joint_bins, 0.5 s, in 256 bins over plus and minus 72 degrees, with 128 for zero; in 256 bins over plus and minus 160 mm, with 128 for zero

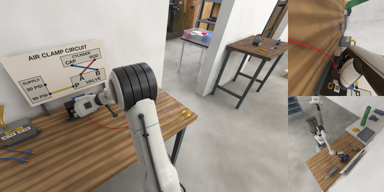R joints 10 26 108 -78 -53 7, 750 49 930, 77 2 -63, -2 100 0, 0, tips 25 50 155, 26 79 156, 9 64 90, -14 61 80, -31 60 73. Torso joints 480. Base. Camera 11 106 1558, 63 -45 -63, -58 -81 0

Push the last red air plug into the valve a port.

127 130 124 127 128 130 0 128 128 128 128 128 128 128 128 128 128 128 128 128 128 128 128 128 128 128
